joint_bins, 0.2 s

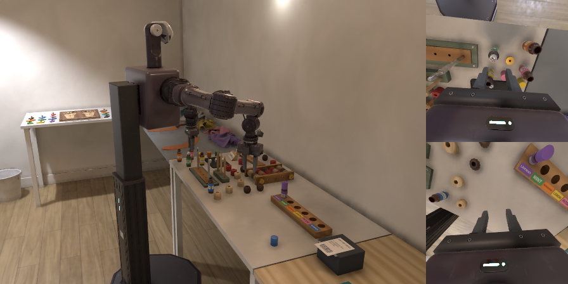R joints 85 90 -99 121 -78 -7 95, 335 -390 191, 0 0 -100, 43 -90 0, 40. L joints 76 57 -102 116 -72 -18 136, 368 222 121, 0 0 -100, 19 98 0, 38. Torso joints 841. Base. Camera -655 -1621 809, 51 80 -30, 84 -54 0

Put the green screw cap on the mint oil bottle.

128 128 128 128 127 128 128 92 138 117 128 94 128 145 129 94 127 128 128 128
